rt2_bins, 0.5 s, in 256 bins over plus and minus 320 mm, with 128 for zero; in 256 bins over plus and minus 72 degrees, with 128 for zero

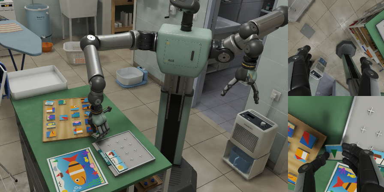R 527 -365 66, -11 0 -99, 44 90 -5, 33, tips 0 -26 145, 23 24 146, 0 24 147, -23 24 146. L 454 305 382, 0 0 -100, 0 -100 0, 126, tips 0 76 145, 23 -74 147, 0 -74 147, -23 -74 147. Base. Camera 1637 46 1003, -85 -14 -51, -20 98 7

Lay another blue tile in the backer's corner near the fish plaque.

0 137 141 125 130 128 100 219 128 128 128 128 128 128 128 128 128 128 128 128 128 128 128 128 128 128 0 128 128 128 128 128 128 128 128 128 128 128 128 128 128 128
